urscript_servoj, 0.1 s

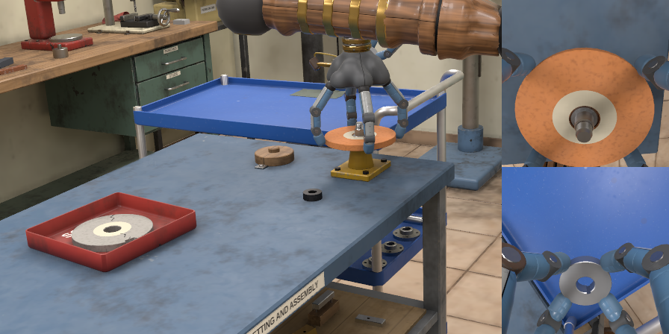R joints 33 99 -89 82 83 -75 -158, 890 -154 204, 39 5 -92, -80 -47 -36, 52, tips 0 -36 178, 36 0 178, 0 36 178, -36 0 178. L joints 33 96 -97 105 -86 82 41, 656 79 84, 0 0 -100, 87 -50 0, 145, tips 0 81 179, 83 0 179, 0 -83 179, -82 0 180. Torso joints 242. Camera -636 1204 585, 80 -52 -31, -57 -82 -8
servoj([0.5842, 1.7223, -1.5550, 1.4324, 1.4411, -1.3100, -2.7619]) # right
rq_move(187) # right
set_thumb([0.000, -0.036, 0.178]) # right
set_index([0.036, 0.000, 0.178]) # right
set_middle([0.000, 0.036, 0.178]) # right
set_ring([-0.036, 0.000, 0.178]) # right
servoj([0.5821, 1.6818, -1.6862, 1.8255, -1.4977, 1.4307, 0.7119]) # left
rq_move(66) # left
set_thumb([0.000, 0.081, 0.179]) # left
set_index([0.083, 0.000, 0.179]) # left
set_middle([0.000, -0.083, 0.179]) # left
set_ring([-0.082, 0.000, 0.180]) # left
set_torso([0.242])

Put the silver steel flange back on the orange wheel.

servoj([0.5855, 1.7234, -1.5538, 1.4345, 1.4415, -1.3105, -2.7609]) # right
rq_move(207) # right
set_thumb([0.000, -0.025, 0.174]) # right
set_index([0.020, 0.000, 0.172]) # right
set_middle([-0.001, 0.018, 0.170]) # right
set_ring([-0.018, 0.000, 0.171]) # right
servoj([0.5866, 1.6914, -1.6734, 1.8280, -1.4825, 1.4370, 0.7086]) # left
rq_move(63) # left
set_thumb([0.000, 0.083, 0.179]) # left
set_middle([0.000, -0.084, 0.179]) # left
set_ring([-0.083, 0.000, 0.180]) # left
